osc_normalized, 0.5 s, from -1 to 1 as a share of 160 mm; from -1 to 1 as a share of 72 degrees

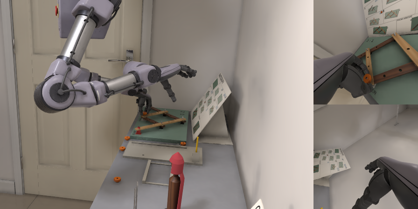R 351 -149 346, 70 8 -71, 60 48 64, 96, tips 15 -12 123, 26 105 124, 5 106 125, -16 106 122, -40 102 103. L 348 357 64, 0 -1 -100, -77 -63 1, 27, tips 15 -26 124, 22 -68 125, 5 -68 125, -11 -41 64, -27 -38 58. Base. Camera -109 -1347 690, 28 91 -31, 96 -28 6

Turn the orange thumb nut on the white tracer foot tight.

[0.000, 0.000, 0.000, 0.000, 0.000, 0.000, -1.00, 0.000, 0.000, 0.000, 0.000, 0.000, 0.000, 0.000, 0.000, 0.000, 0.000, 0.000, 0.000, 0.000, 0.000, 0.000, 0.009, 0.002, 0.006, 0.002, -0.001, 0.762, 0.45, 0.000, 0.000, 0.000, 0.000, 0.000, 0.000, 0.000, 0.000, 0.000, 0.001, 0.002, 0.007, 0.002, 0.000, 0.006, 0.000, 0.000, 0.000]
